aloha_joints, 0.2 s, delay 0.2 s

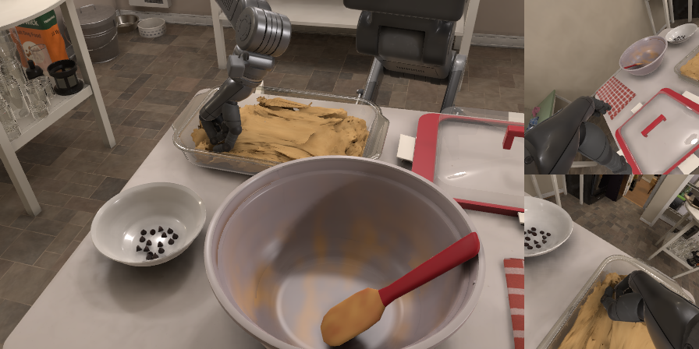R joints 104 19 -100 66 -108 88 -49, 665 -143 13, 16 28 -95, 21 -95 -24, 0, tips 35 63 102, 21 42 63, 5 39 62, -10 37 57, -22 37 55. L joints 142 71 -87 97 92 -97 26, 456 402 319, 0 0 -100, -100 0 0, 96, tips 15 12 123, 21 -106 124, 4 -106 125, -13 -107 122, -28 -104 102. Torso joints 173. Base. Camera 1280 255 558, -68 -37 -64, -44 90 -6
[2.478, 1.234, -1.519, 1.686, 1.612, -1.699, 0.454, 1.00, 0.015, 0.012, 0.123, 0.021, -0.106, 0.124, 0.004, -0.106, 0.125, -0.013, -0.107, 0.122, -0.028, -0.104, 0.102, 1.821, 0.325, -1.752, 1.151, -1.880, 1.543, -0.849, 0.00, 0.035, 0.063, 0.102, 0.021, 0.042, 0.063, 0.005, 0.039, 0.062, -0.010, 0.037, 0.057, -0.022, 0.037, 0.055, 0.173, 0.000, 0.000, 0.000]

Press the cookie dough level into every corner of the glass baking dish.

[2.481, 1.241, -1.517, 1.686, 1.614, -1.701, 0.450, 1.00, 0.015, 0.012, 0.123, 0.021, -0.106, 0.124, 0.004, -0.106, 0.125, -0.013, -0.107, 0.122, -0.028, -0.104, 0.102, 1.894, 0.482, -1.725, 1.392, -1.841, 1.626, -0.788, 0.00, 0.033, 0.067, 0.101, 0.021, 0.042, 0.063, 0.005, 0.041, 0.064, -0.009, 0.038, 0.059, -0.022, 0.037, 0.055, 0.173, 0.000, -0.001, -0.003]
